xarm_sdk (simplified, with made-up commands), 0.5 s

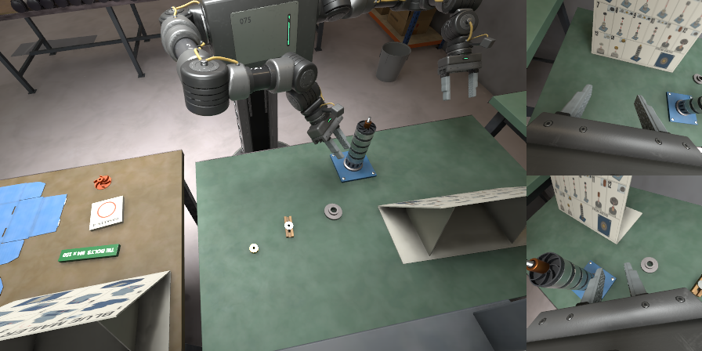R 521 113 179, 55 44 -71, 63 -78 0, 36. L 460 552 215, 70 -12 -70, -17 -99 0, 76. Base. Camera 961 -241 790, -57 13 -81, 29 95 -5
right.set_servo_cartesian([520.7, 112.7, 179.0, -179.8, -44.9, 38.5])
right.set_gripper_position(276)
left.set_servo_cartesian([459.6, 551.8, 215.2, 179.9, -45.2, -9.8])
left.set_gripper_position(586)
base.move(0.0, 0.0, 0.0)

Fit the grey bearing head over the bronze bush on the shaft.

right.set_servo_cartesian([579.9, 53.7, 86.9, -179.8, -44.8, 20.0])
left.set_servo_cartesian([459.8, 551.6, 215.6, 180.0, -45.2, -9.8])
